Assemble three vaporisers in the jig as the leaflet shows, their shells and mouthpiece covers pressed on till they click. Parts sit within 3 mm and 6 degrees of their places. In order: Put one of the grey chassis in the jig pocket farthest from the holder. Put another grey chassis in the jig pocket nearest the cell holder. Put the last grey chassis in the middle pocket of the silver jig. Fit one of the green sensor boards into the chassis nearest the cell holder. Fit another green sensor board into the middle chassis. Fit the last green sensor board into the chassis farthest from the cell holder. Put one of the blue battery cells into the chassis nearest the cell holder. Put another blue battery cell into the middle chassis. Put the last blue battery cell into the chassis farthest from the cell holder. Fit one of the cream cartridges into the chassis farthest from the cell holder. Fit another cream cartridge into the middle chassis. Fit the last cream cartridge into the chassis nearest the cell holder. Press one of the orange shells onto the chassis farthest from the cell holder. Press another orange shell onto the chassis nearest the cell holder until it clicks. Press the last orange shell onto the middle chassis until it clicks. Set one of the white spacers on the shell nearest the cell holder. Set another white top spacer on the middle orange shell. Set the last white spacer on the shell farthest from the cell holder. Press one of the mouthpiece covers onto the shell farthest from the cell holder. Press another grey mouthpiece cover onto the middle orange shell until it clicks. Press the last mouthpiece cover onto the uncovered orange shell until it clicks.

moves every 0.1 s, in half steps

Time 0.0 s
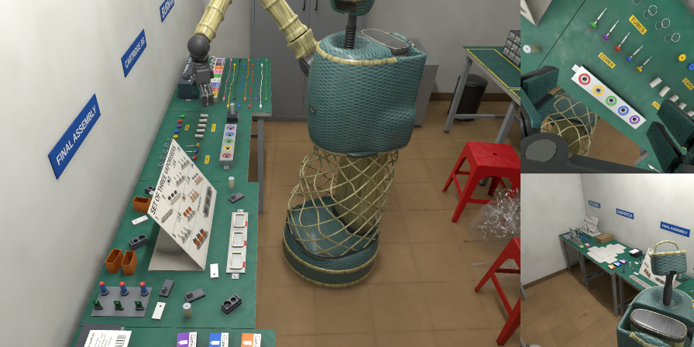C537 R435704648500600500459500591112e481593745

hold
R500498500
R500490500e500490500
R502480499e500478500
R502470499e499468498
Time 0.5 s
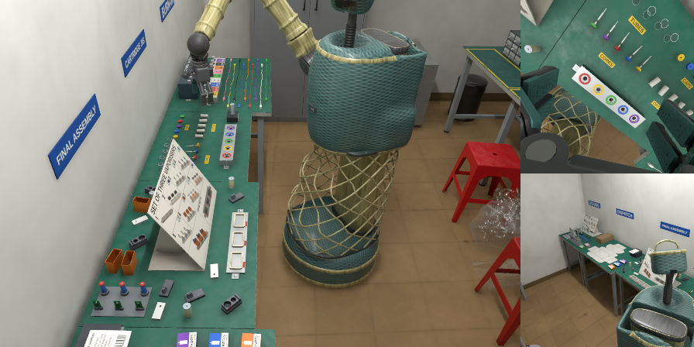C537 R435701648500600500459500591112e481591745

R502462499e500462500
R500454500e501458502
R500446500e504456502
R502448499e504456502
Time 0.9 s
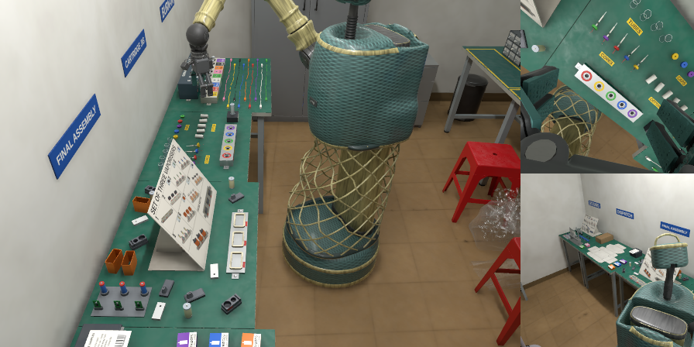C537 R435691648500600500459500591112e482582745

R502456499e502458499
R500462500e500460500
R500464500e499460498
R500460500e499460498
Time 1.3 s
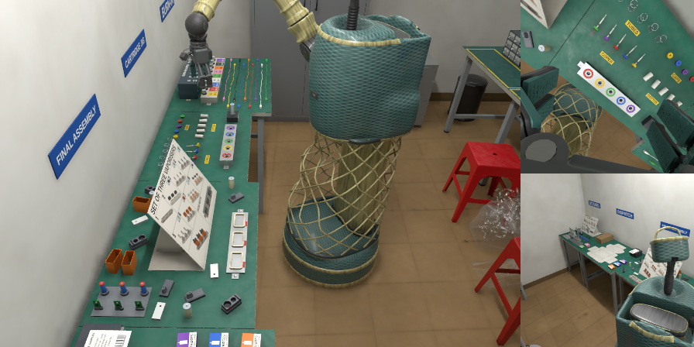C537 R435682648500600500459500591112e482573745

R502460499e500460500
R502458499e500460500
R500460500e500460500
R500458500e500460500
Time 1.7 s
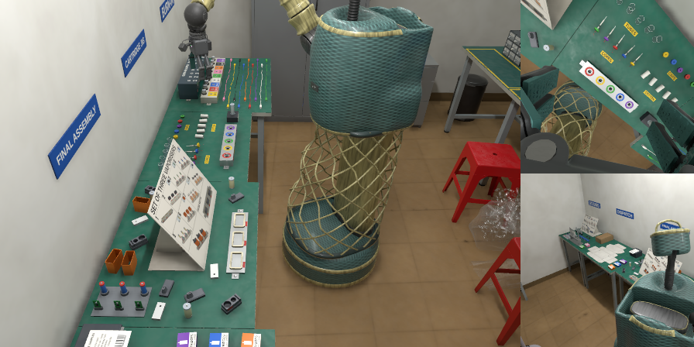C537 R435673648500600500459500591112e482564745

R502462499e499460498
R502460499e499460498
R500462500e499460498
R500458500e500460500
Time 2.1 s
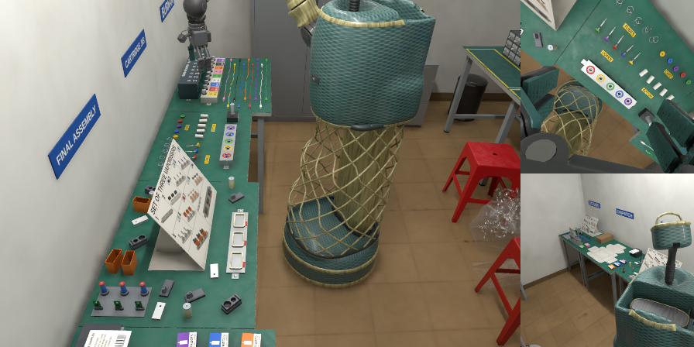C537 R435665648500600500459500591112e482555745

R502458499e500460500
R502460499e500460500
R500460500e500460500
R500460500e499460498
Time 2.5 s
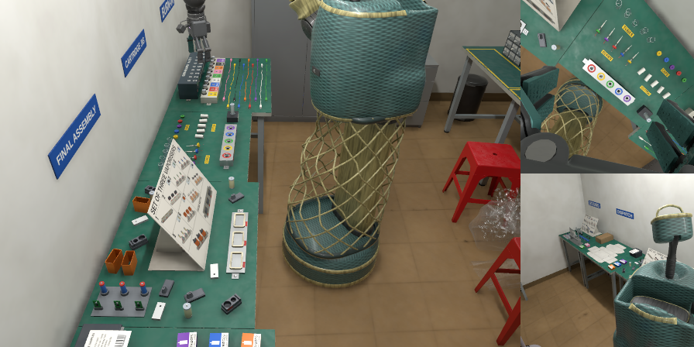C537 R435656648500600500459500591112e482546745

R502460499e499460498
R502460499e499460498
R500464500e497460499
R500472500e493462497
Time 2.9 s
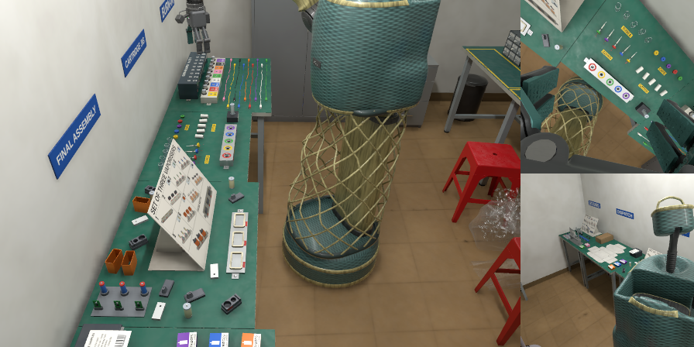C537 R435647648500600500459500591112e482537745

R502482499e496476498
hold
hold
hold
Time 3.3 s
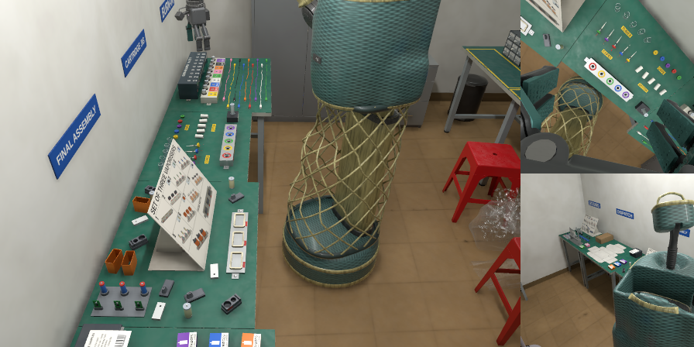C537 R435645648500600500459500591112e481534745

hold
hold
B500500502
B500500507
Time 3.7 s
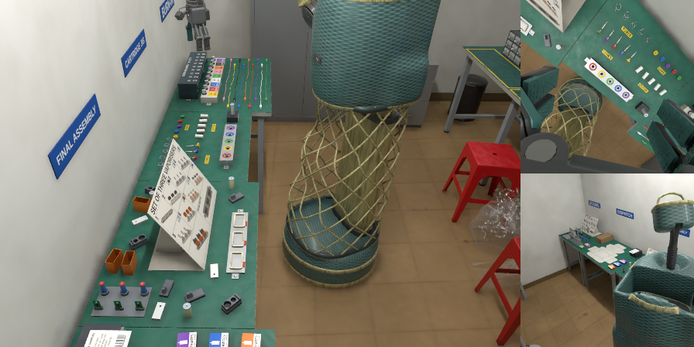C537 R435645647500600500459500591112e481534745

B500500515
B500500524
R500498496 B500500532
B500500540
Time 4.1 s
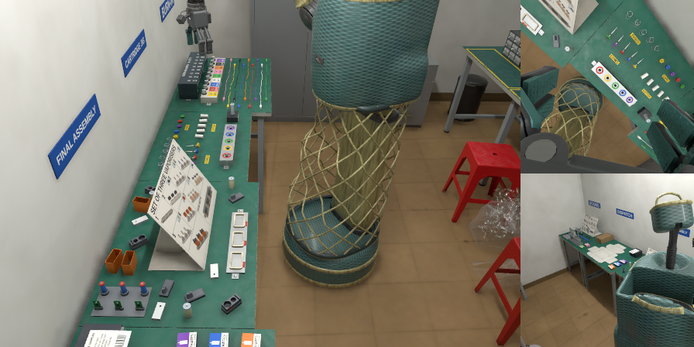C537 R438645636500600500453500588112e477534737

R501500497 B500500548
R503500496 B500500555
B500500561
B500500566
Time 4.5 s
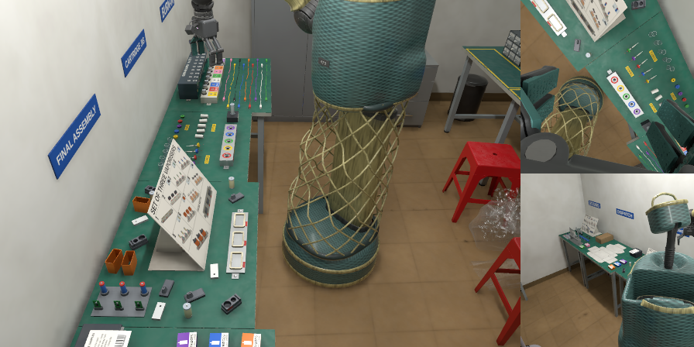C537 R447645610500600500439500579112e470534715

B500500571
B500500575
B500500577
B500500580
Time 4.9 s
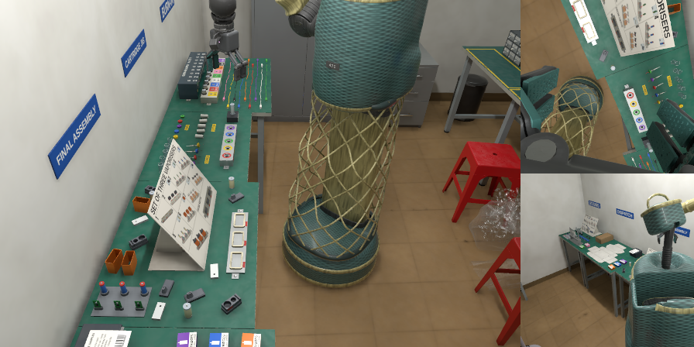C537 R467645578500600500423500564112e465534685

B500500582
B500500582
B500500581
R502500500 B500500579
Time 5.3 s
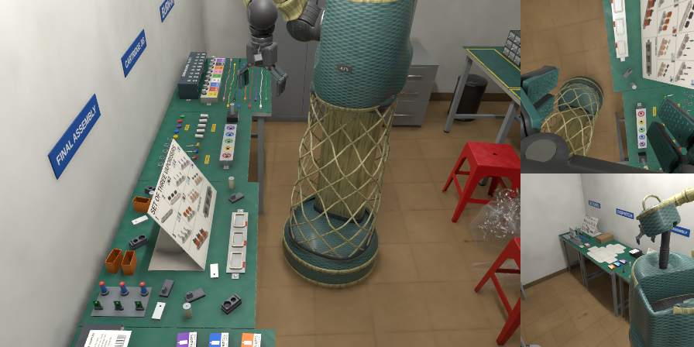C537 R501645545500600500408500540112e468534652

B500500577
B500500574
R502498500 B500500570
B500500565
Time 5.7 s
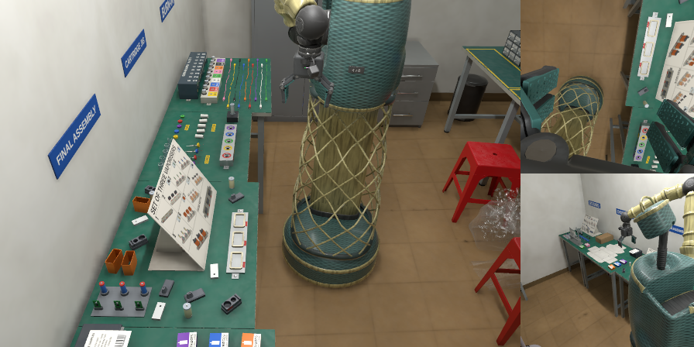C537 R529645528500600500402500521112e478534623

B500500559
B500500553
R499500502 B500500546
B500500539
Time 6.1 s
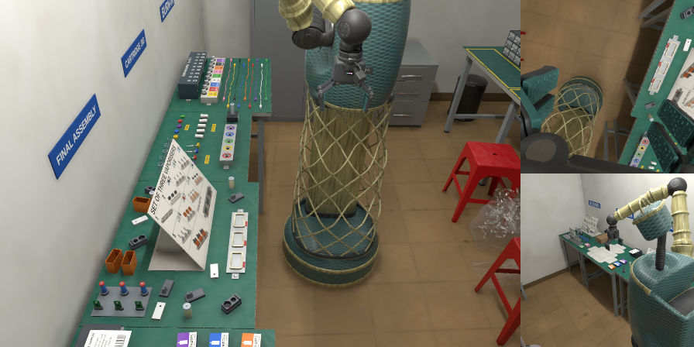C537 R555645519500600500400500505112e490534604

R497498501 B500500531
B500500522
B500500514
R498500503
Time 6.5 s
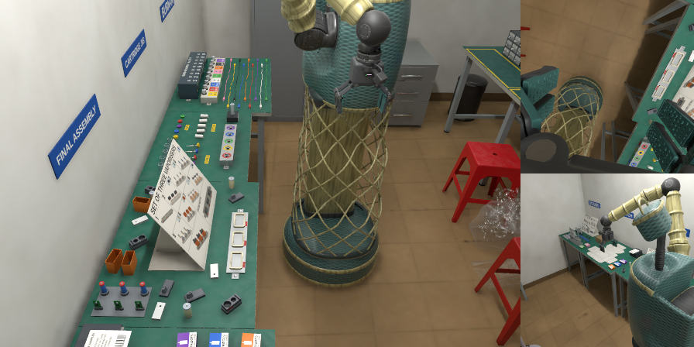C537 R567645516500600500400500497112e495534596

B502500501
B507500499
B512500499
B516500499
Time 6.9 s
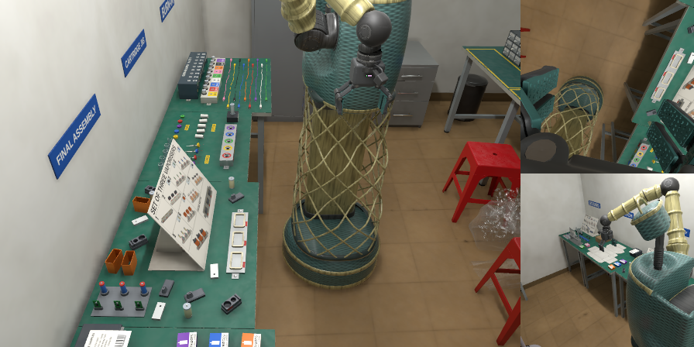C537 R567645513500600500400500497112e495534593

R501502496 B521500500
B526500500
B530500500
B534500500
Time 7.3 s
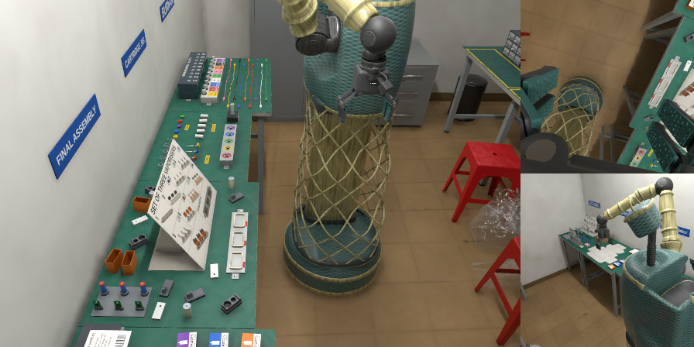C537 R567645501500600500400500497112e495534583

B538500500
B542500499
B546500499
B550500500
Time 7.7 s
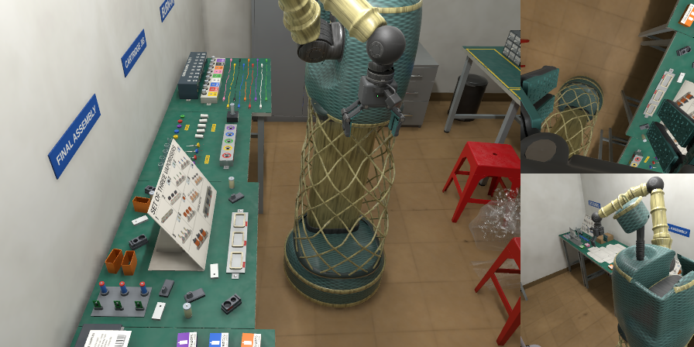C537 R567645482500600500400500497112e496534565

B553500500
B556500500
B559500500
B561500500
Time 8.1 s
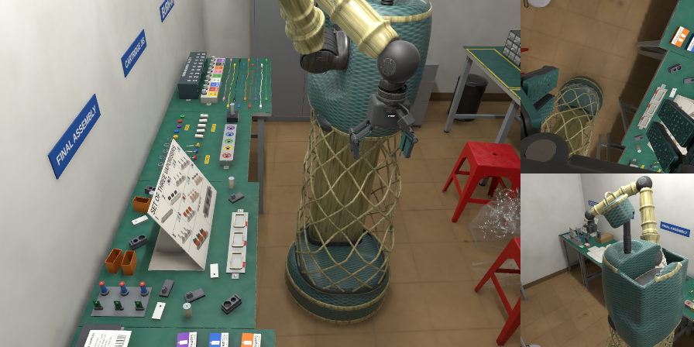C537 R568645457500600500400500497112e496534540

B563500499
B565500499
B567500500
B568500500
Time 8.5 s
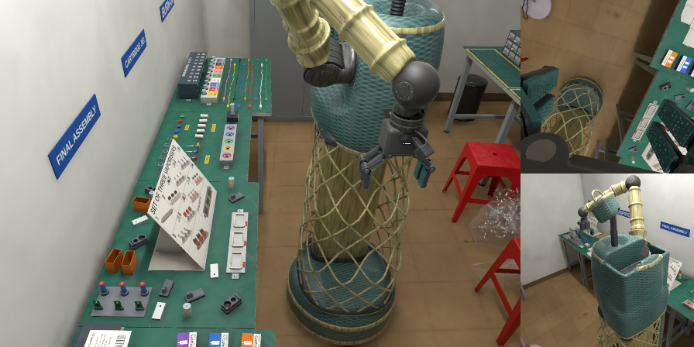C537 R569645432500600500400500497112e497534512

B568500500
B569500500
B569500499
B569500499
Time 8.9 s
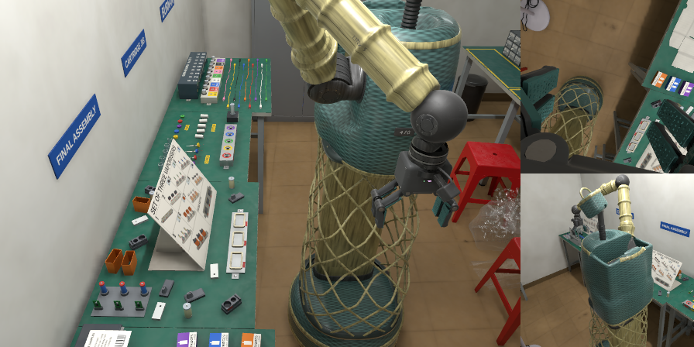C537 R569645398500600500400500498112e498534482

B569500500
B568500500
B566500499
B564500500
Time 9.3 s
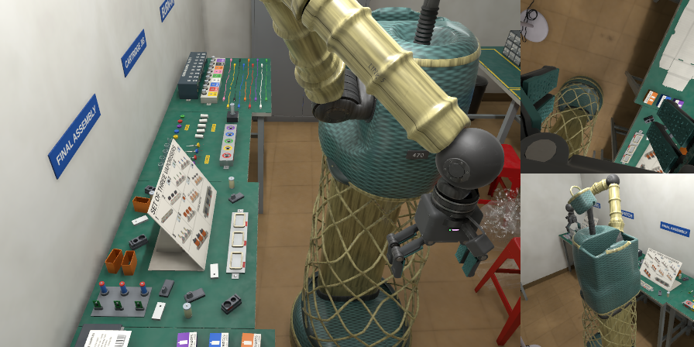C537 R570645368500600500400500498112e498534452

B562500500
B561500500
B559500499
B555500499
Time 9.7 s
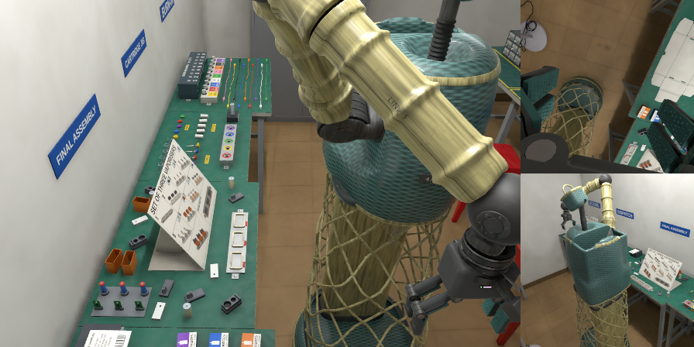C537 R570645342500600500400500498112e499534425

B552500500
B549500500
B545500500
B542500500
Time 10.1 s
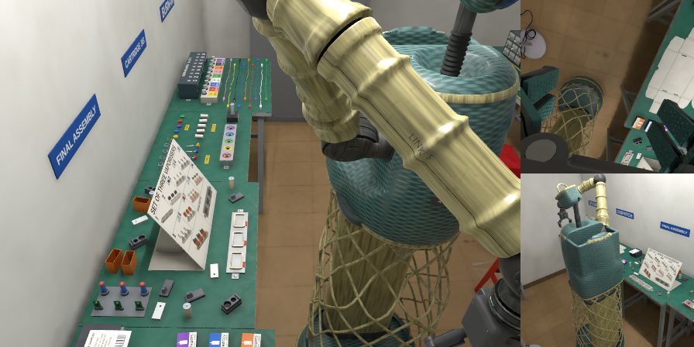C537 R571645321500600500400500498112e499534404

B538500500
B533500500
B529500500
B525500500
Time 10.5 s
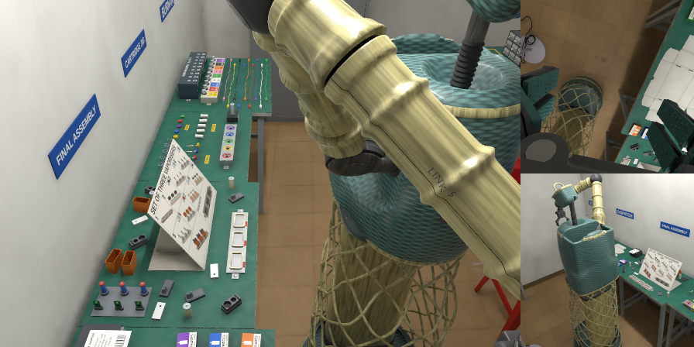C537 R571645308500600500400500498112e499534389

B520500500
B515500500
B511500500
B506500500
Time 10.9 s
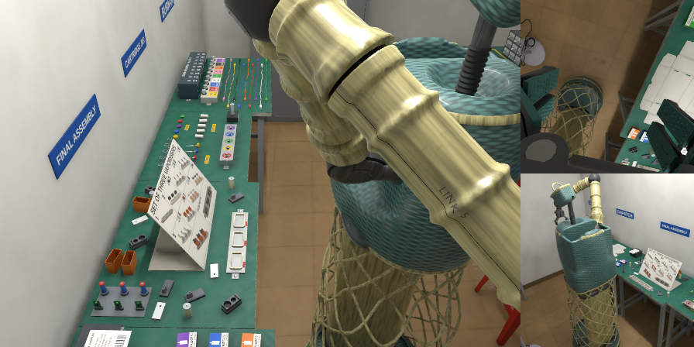C537 R571645301500600500400500498112e500534382

B502500498
B500500494
B499500487
B499500480
